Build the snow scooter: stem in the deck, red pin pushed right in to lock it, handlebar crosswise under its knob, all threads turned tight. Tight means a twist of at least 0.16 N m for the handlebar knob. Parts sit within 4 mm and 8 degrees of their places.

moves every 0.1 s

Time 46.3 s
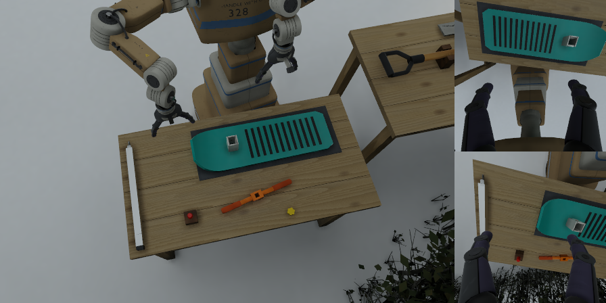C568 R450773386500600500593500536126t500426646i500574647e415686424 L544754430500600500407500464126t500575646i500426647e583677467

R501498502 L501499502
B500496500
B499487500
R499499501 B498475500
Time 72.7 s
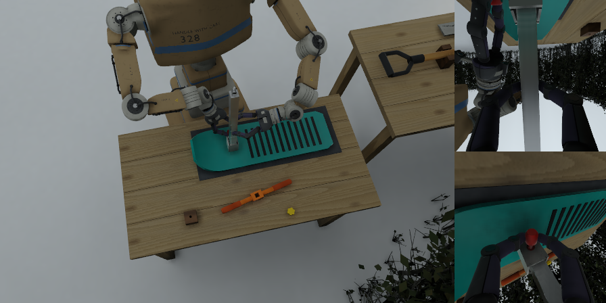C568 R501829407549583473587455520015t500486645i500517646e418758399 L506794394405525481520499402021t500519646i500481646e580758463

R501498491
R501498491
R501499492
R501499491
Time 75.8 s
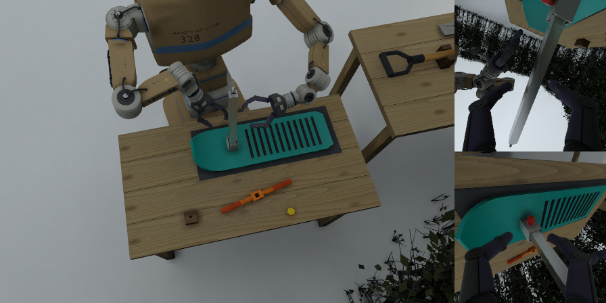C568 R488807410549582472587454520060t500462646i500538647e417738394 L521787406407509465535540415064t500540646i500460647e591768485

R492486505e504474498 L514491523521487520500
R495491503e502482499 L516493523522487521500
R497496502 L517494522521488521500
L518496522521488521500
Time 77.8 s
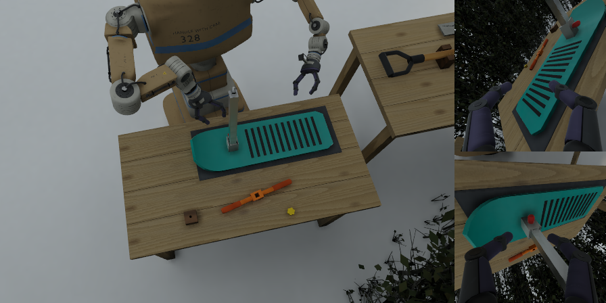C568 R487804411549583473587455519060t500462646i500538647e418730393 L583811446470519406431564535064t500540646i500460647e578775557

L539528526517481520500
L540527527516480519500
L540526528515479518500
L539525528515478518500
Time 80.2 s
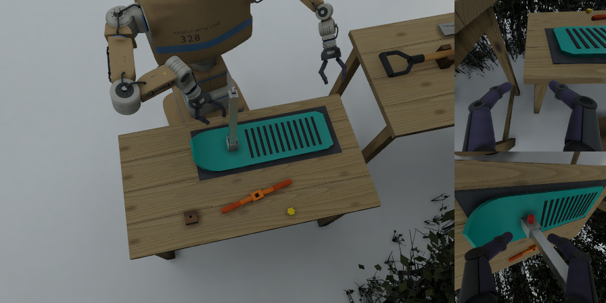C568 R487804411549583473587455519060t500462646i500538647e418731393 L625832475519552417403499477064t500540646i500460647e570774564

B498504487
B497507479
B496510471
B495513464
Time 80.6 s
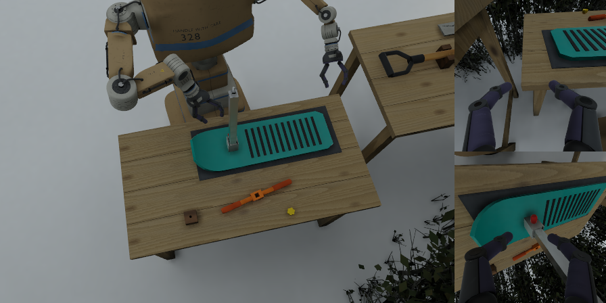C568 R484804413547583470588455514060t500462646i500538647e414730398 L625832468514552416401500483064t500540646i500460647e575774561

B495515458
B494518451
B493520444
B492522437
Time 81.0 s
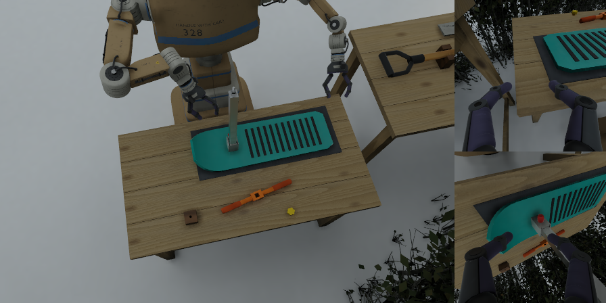C568 R478804416543583464589455502060t500462646i500538647e407730412 L626832452503552415400499496064t500540646i500460647e589774550

B492524432
B491526427
B491528422
B491529419
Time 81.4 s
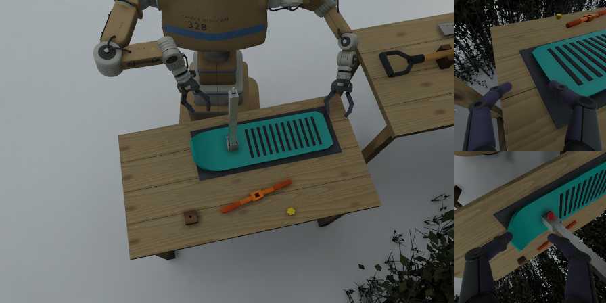C568 R470804423534583456588455484060t500462646i500538647e399731433 L622832428485552416401499517064t500540646i500460647e606774532

B490530417
B490531413
B490531412
B490532411
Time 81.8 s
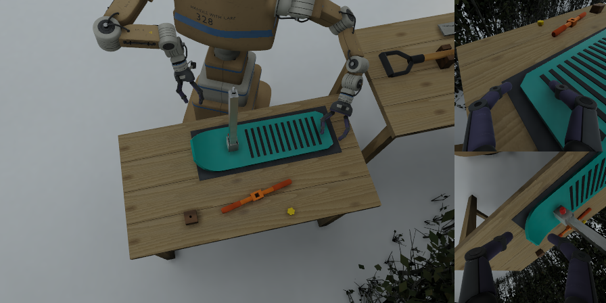C568 R463804432524583450582455466060t500462646i500538647e396731460 L613832405468552421407499537064t500540646i500460647e620774506

B490532410
B490531412
B490531413
L499498501 B490531415
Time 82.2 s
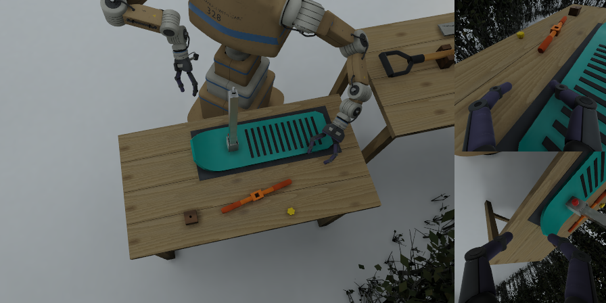C568 R458804446509583445569455444060t500462646i500538647e400731488 L593832377447552433422499562064t500540646i500460647e629774476

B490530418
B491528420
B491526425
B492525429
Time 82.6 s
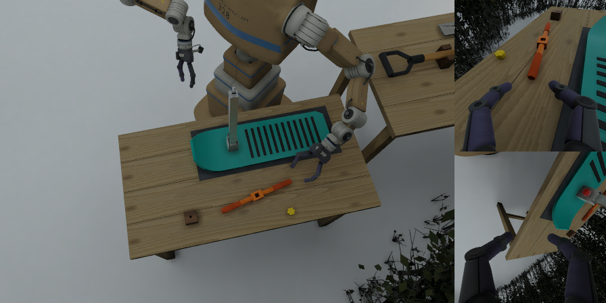C568 R456804457496583444555455430060t500462646i500538647e410731512 L572832360433552447438499578064t500540646i500460647e629774448

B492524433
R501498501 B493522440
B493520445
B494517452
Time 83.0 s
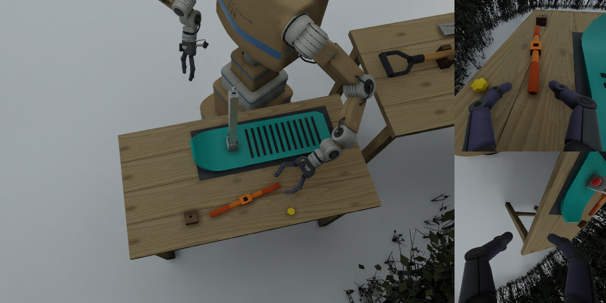C568 R457804466486583446542455421060t500462646i500538647e421730528 L554832350425552460452499588064t500540646i500460647e626774426

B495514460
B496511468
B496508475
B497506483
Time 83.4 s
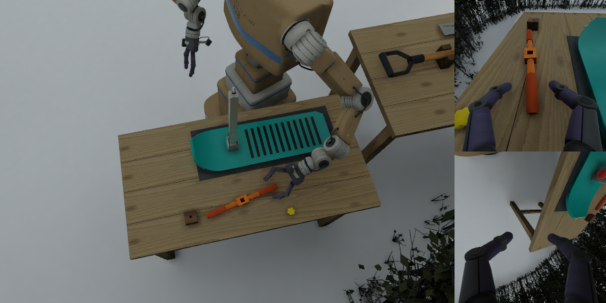C568 R458804471481583447534455417060t500462646i500538647e428730536 L543832346421552467461499592064t500540646i500460647e622774415

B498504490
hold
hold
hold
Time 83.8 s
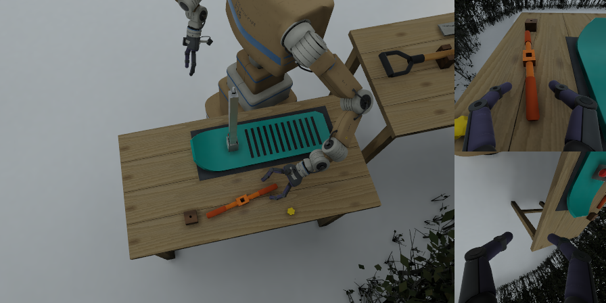C568 R458804472480583448532455417060t500462646i500538647e430730537 L541832345421552469463499593064t500540646i500460647e621774413

L494498498
L487497495500499500500
L481496493
L478495492499499500500
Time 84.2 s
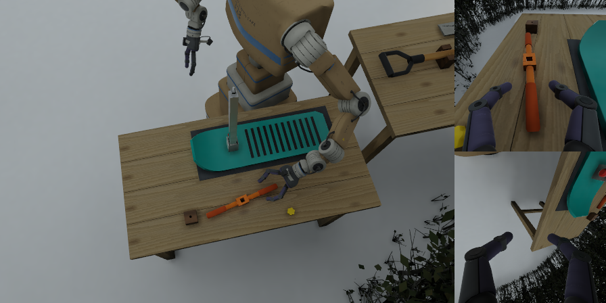C568 R458804472480583448532455417060t500462646i500538647e430730537 L536831343421552468462499593064t500540646i500460647e619776411

L480496492499499499500
L484496494
L490497497500499500500
L494497499
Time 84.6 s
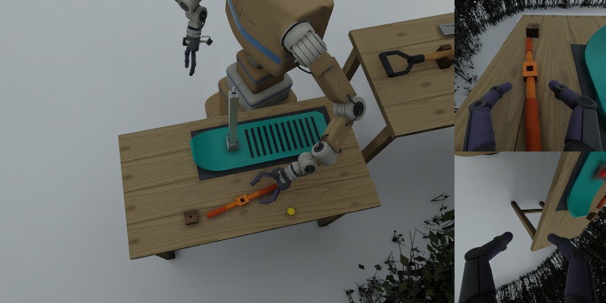C568 R458804472480583448532455417060t500462646i500538647e430730537 L530831340422553467461500592064t500540646i500460647e615778408

hold
hold
hold
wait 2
L493504498t500495500i500505500
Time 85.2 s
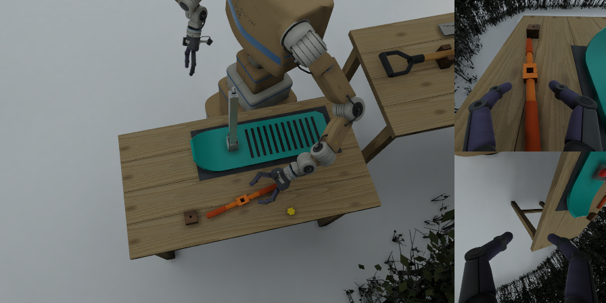C568 R458804472480583448532455417060t500462646i500538647e430730537 L529830340422553467461500592064t500540646i500460647e614778408

L485510494
L479513491500499500500t500495500i500505500
L479513491t500495500i500505500
L482512493t500495500i500505500
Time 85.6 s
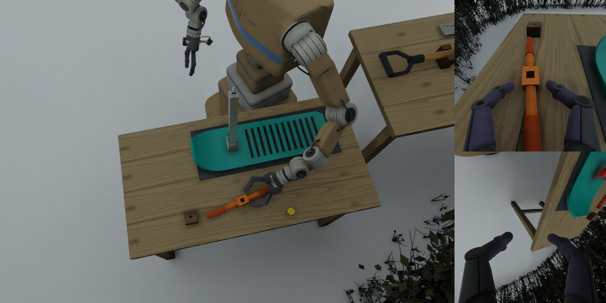C568 R458804472480583448532455417060t500462646i500538647e430730537 L521836337422553466460500592053t500535646i500465647e607782404

L485509495t500495500i500505500
L489506496t500495500i500505500
L492503497t500495500i500505500
L496501499t500495500i500505500
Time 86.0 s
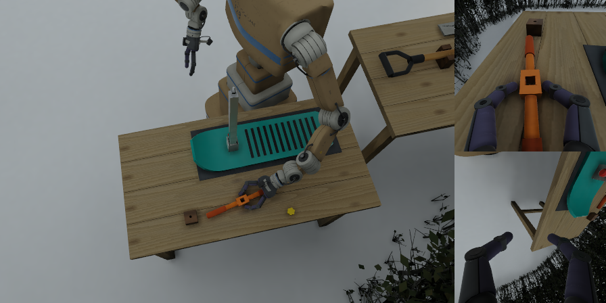C568 R458804472480583448532455417060t500462646i500538647e430730537 L516840335422553466460500592041t500528646i500471647e602784401

Lt500495500i500505500
Lt500496500i500505500
L500498501t500496500i500505500
Lt500501500i500502500
Lt500491497i500514495
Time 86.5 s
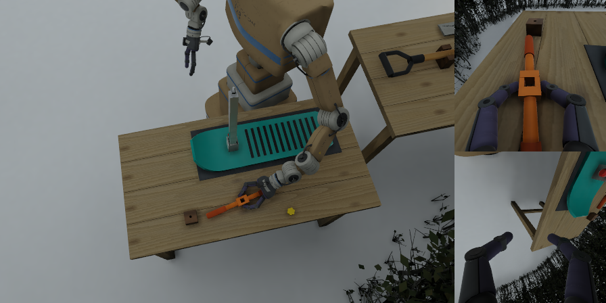C568 R458804472480583448532455417060t500462646i500538647e430730537 L516840334422553466460500592031t500524646i500477647e601784401

Lt500481493i500528489
Lt500474489i500536482
hold
R501494501e500503502 L500493501t500474489i500536482e497497500
R501486501e501502504 L500485501t500475489e495492503
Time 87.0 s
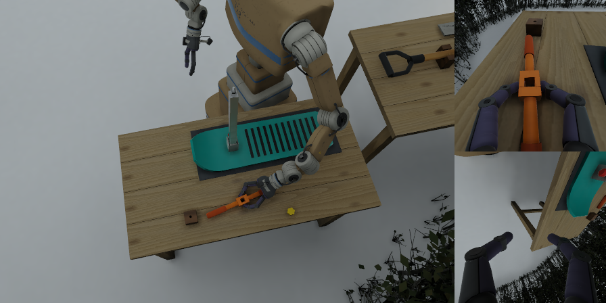C568 R458803472480583448532455417060t500462646i500538647e430731537 L516839334422553466460500592027t500522645i500478646e601784401

R500477501e501497505 L500475500e493486504
R500472502e502491504 L501471501e494483504
R501470502e502488502 L500469502e495482504
R501475501e502488501 L500474501e495482503
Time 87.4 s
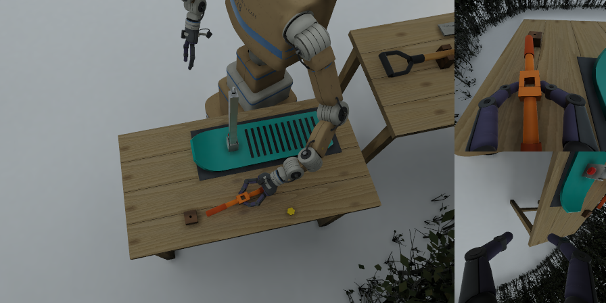C568 R458792472480583448532455417060t500462646i500538647e430727539 L516828334422553466460500592027t500522645i500478646e599778404

R501477501e502489502 L500475501e495482502
R501479501e502491502 L501478501e495483502
R500482501e503493503 L501481501e493484502
R500489501e502496504 L501489502e492487502
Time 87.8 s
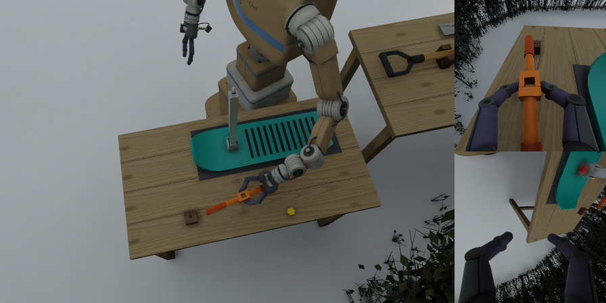C568 R458784472480583448532455417060t500462646i500538647e431723540 L516820334422553466460500592027t500522645i500478646e597771405

R501496502 Le494494501
L500498501
hold
R500498501
hold
